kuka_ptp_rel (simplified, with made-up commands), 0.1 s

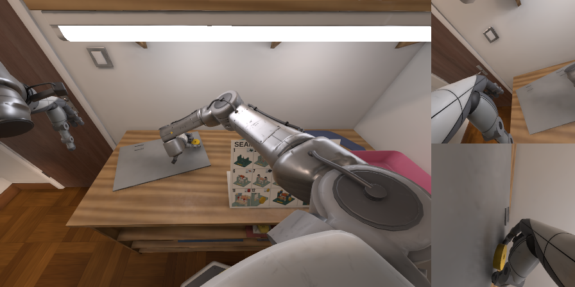R joints 78 28 -105 62 -145 75 -125, 753 -260 21, 5 -79 -61, 100 7 0, 41, tips 12 12 134, 16 90 135, 7 47 80, -11 44 71. L joints 74 57 -53 124 60 -95 77, 634 152 361, 0 0 -100, -100 0 0, 104, tips 9 10 133, 25 -112 135, 6 -113 135, -11 -113 131. Torso joints 752. Base. Head -30 44. Camera 128 -40 653, 62 -36 -70, -50 -86 0

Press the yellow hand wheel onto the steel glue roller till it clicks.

R: GRIP(32.9)
R: SET_thumb({thumb_x 0.0, thumb_y 1.0, thumb_z 0.0})
R: SET_index({index_x 0.0, index_y -2.1, index_z 0.0})
